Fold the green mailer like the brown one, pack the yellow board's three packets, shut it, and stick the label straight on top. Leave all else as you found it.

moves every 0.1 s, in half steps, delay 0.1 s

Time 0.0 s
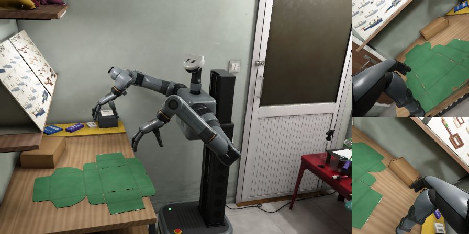C520 R410658665500600500403500477096t517487622i529606624m506607625r482607621e441624760 L475654571500600499597500523096t517513622i529394623m506393625r482393621e566666583

hold
R500496500 L500496500
R500490500e500490500 L500490500e500490500
R502480500e500478500 L500480500e500478500
R502468500e500468500 L502468500e502468500
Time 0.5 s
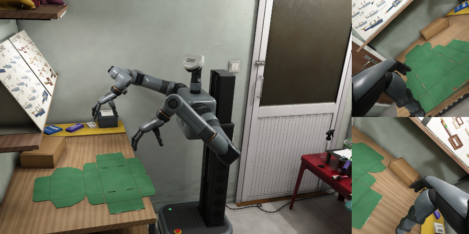C520 R410656665500600500403501477096t517487622i529606624m506607625r482607621e441623760 L475653571500600499597500523096t517513622i529394623m506393625r482393621e566665583

R500460502e500462500 L502460500e500462500
R500452500e500456500 L500452500e496456498
R500450500e500454500 L500450502e496454498
R500452500e500456500 L500452502e498454498
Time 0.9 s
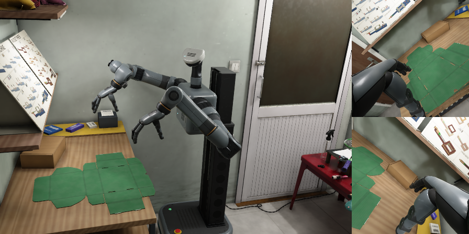C520 R410648666500600500403501477096t517487622i529606624m506607625r482607621e441615760 L475645571500600499597500523096t517513622i529394623m506393625r482393621e565657582

R500456500e500458500 L500456500e500456500
R500456500e500456500 L500456500e500456500
R500456500e500456500 L500456500e500456500
R500460500e500458500 L500460500e502458500
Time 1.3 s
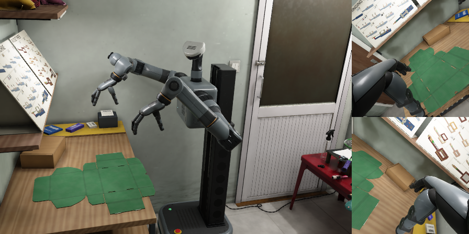C520 R410637665500600500403501477096t517487622i529606624m506607625r482607621e441605760 L475633571500600499597500523096t517513622i529394623m506393625r482393621e565647582

R500458502e500460500 L500460500e500460500
R500460502e500460500 L500460502e500460500
R500458500e500458500 L500458502e500460500
R500460500e500458500 L500460500e500460500
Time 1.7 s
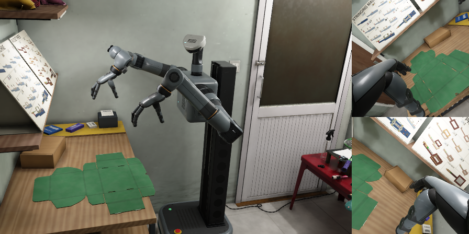C520 R410628666501600501403501477096t517487622i529606624m506607625r482607621e441596760 L475624571500600499597500523096t517513622i529394623m506393625r482393621e565638582

R500460500e500460500 L500460500e500460500
R500462500e500462500 L500462500e502460500
R500460500e500462500 L500460500e500462500
R500460500e500462500 L500460500e500462500
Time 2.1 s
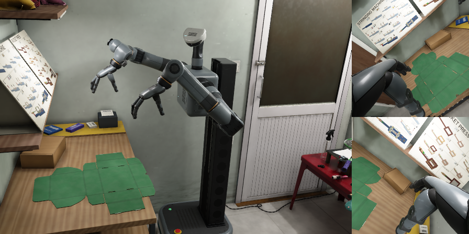C520 R410619665500600500403501477096t517487622i529606624m506607625r482607621e441587760 L475616571500600499597500523096t517513622i529394623m506393625r482393621e565629582

R500462500e500460500 L500462500e500462500
R502462500e500462500 L500462502e500462500
R502462500e500462500 L500462502e500462500
R500462500e500462500 L500462500e500462500
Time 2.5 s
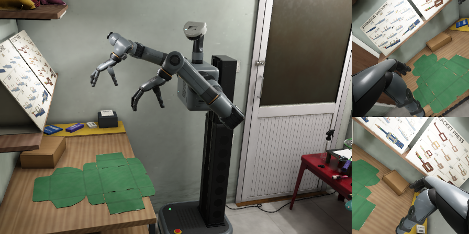C520 R410611665500600500403501477096t517487622i529606624m506607625r482607621e441579760 L475607571500600499597500523096t517513622i529394623m506393625r482393621e565621582

R500464502e500464502 L502464500e502464502
R500466502e500464502 L502468500e504466502
R500474500e498468502 L500474500e504470504
R500484500e498478500 L500484500e502480502
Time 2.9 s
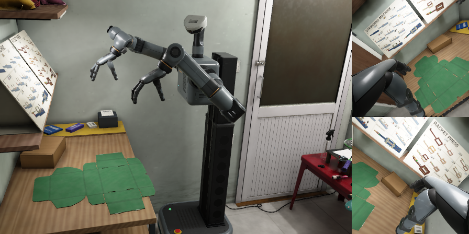C520 R410603666500600500403501477096t517487622i529606624m506607625r482607621e441571760 L475600571500600499597500523096t517513622i529394623m506393625r482393621e565613582

hold
hold
hold
hold
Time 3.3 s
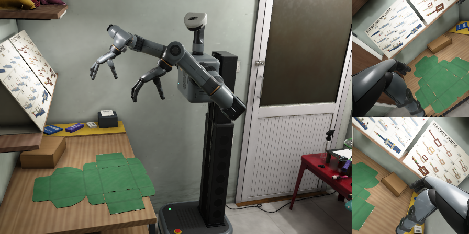C520 R410602665500600500403501477096t517487622i529606624m506607625r482607621e441568760 L475599571500600499597500523096t517513622i529394623m506393625r482393621e566611583

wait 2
R504502496496500498500
R511510489490500491500
R521518481485500485500
R532522472477502479500e496520504
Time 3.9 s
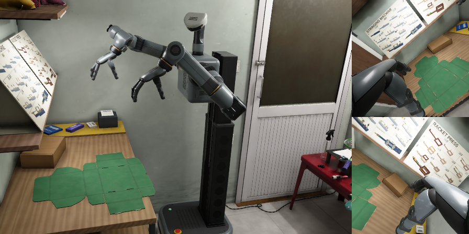C520 R411603664503600497403503477096t517487622i529606623m506607625r482607621e440570760 L475599571500600499597500523096t517513622i529394623m506393625r482393621e566611583

R544526463470504468500e496524508
R555524455462506460500e493536510
R563520450455510449500e493548514
R569510448449514439500e495554518
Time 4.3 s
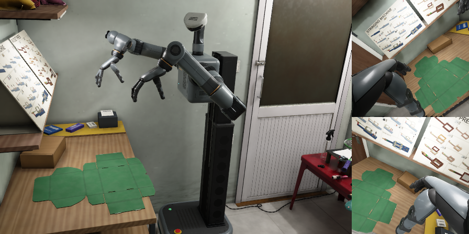C520 R421608656525594476405519477096t517487622i529606623m506607625r482607621e439575761 L475599571500600499597500523096t517513622i529394623m506393625r482393621e566611583

R571496448446520429500e497562520
R567476450445528417500e499568518
R557456455444534403500e503574520
R536438466442538390500e509582525
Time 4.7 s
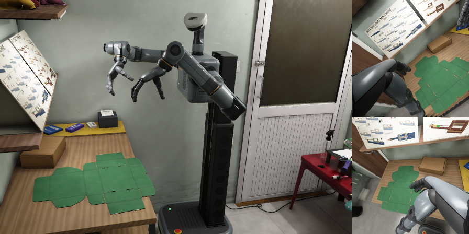C520 R437606643558555439421557476096t517487622i529606623m506607625r482607621e438588765 L475599571500600499597500523096t517513622i529394623m506393625r482393621e566611583

R507426480445544379500e514588527
R472420498448548365500e520590527
R435424516450548353500e528592528
R408434531451546343500e533590522
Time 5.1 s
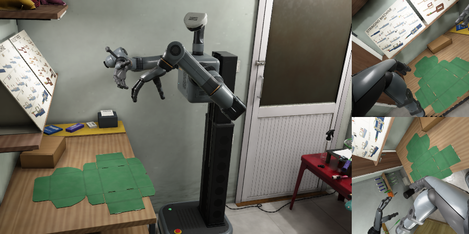C520 R439588637545474415482591462096t517487622i529606623m506607625r482607621e441605770 L475599571500600499597500523096t517513622i529394623m506393625r482393621e566611583

R393448540451540339500e537590512
R391468548451532341500e538586500
R393488552449524343500e540580494
R398514558445516343500
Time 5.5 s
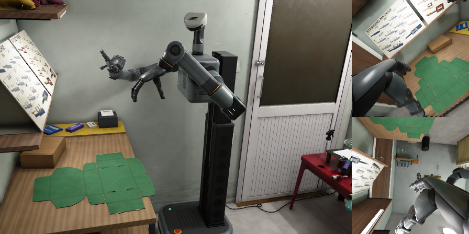C520 R415575645460441430556545430096t517487622i529606623m506607625r482607621e448623773 L475599571500600499597500523096t517513622i529394623m506393625r482393621e566611583

R404542563441512342500
R416568563441510346500
R432588562439510348500e553566485
R450604559437510350500e557562485
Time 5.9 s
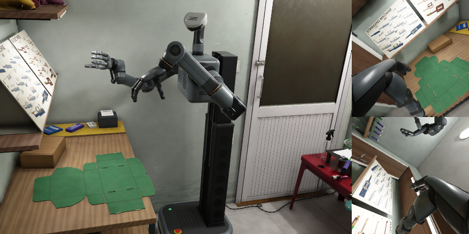C520 R392585659413499450542446427096t517487622i529606623m506607625r482607621e457638771 L475599571500600499597500523096t517513622i529394623m506393625r482393621e566611583

R469616556436512354500e559560483
R485626551440516360500e561554484
R497632548451522371500e557546481
R505634546470528392500e549538481
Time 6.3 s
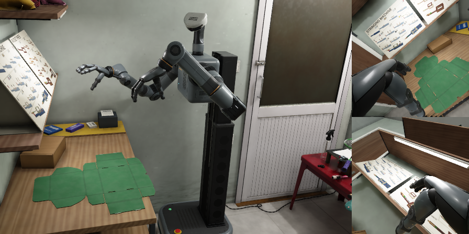C520 R386612670445559441454420462096t517487622i529606623m506607625r482607621e469650768 L475599571500600499597500523096t517513622i529394623m506393625r482393621e566611583

R507630547497530416500e539528482
R507624549520528439500e525516481 L500498500
R507614550537522456500e515510481
R509604553544516467500e509506482
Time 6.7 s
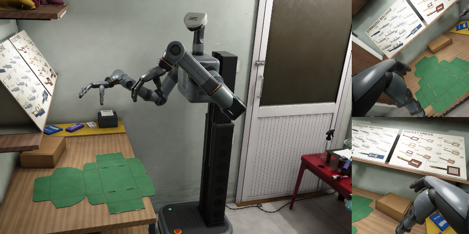C520 R388641680479581445408464483096t517487622i529606623m506607625r482607621e478656765 L475599571500600499597500523096t517513622i529394623m506393625r482393621e566611583

R513588553546512473500e505504484
R517574553545510477500e503504486
R519560549539508480500e501502486
R520548543533506482500e501502488
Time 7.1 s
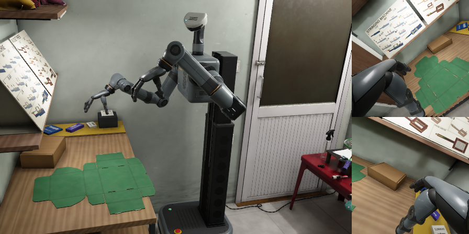C520 R392662693494597475401491486096t517487622i529606623m506607625r482607621e480658761 L475599571500600499597500523096t517513622i529394623m506393625r482393621e566611583

R518538537529506484500e501500490
R516528529523504485500e498500492
R513518521517502489500e500500494
R509512513510502493500
